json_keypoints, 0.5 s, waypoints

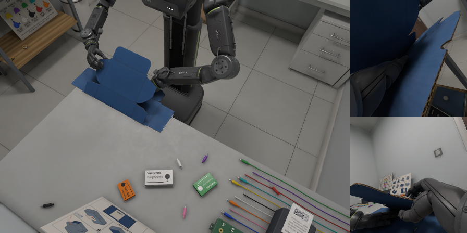R 410 -134 900, 9 95 -31, 88 7 48, 35, tips 12 16 104, 18 64 105, 3 62 105, -11 65 103, -23 65 92. L 433 54 760, 31 -21 -93, -76 54 -38, 25, tips 47 -87 63, 22 -120 81, 3 -129 86, -15 -121 82, -33 -104 71. Base. Camera 919 529 1740, -44 -23 -86, -51 86 3
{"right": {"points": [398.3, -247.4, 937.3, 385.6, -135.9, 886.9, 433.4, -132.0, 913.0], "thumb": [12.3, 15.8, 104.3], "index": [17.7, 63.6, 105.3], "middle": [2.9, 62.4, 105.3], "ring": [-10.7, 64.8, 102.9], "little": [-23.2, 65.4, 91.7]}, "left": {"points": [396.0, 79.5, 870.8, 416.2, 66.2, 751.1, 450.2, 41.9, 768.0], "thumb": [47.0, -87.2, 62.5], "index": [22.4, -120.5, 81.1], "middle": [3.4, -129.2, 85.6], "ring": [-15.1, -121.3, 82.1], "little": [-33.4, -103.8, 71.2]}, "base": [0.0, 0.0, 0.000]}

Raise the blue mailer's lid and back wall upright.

{"right": {"points": [426.7, -248.2, 960.1, 398.5, -136.9, 911.3, 462.5, -131.4, 934.6], "thumb": [12.3, 8.8, 104.3], "index": [17.7, 69.6, 105.3], "middle": [2.9, 70.1, 105.4], "ring": [-10.7, 70.1, 101.7], "little": [-23.2, 73.4, 91.7]}, "left": {"points": [398.3, 78.8, 865.1, 420.1, 63.5, 747.1, 443.0, 47.2, 757.2], "thumb": [46.9, -87.3, 62.5], "index": [22.5, -117.1, 84.6], "middle": [3.5, -118.6, 95.4], "ring": [-14.7, -116.0, 87.7], "little": [-33.7, -104.2, 70.4]}, "base": [-0.2, 0.0, 0.000]}
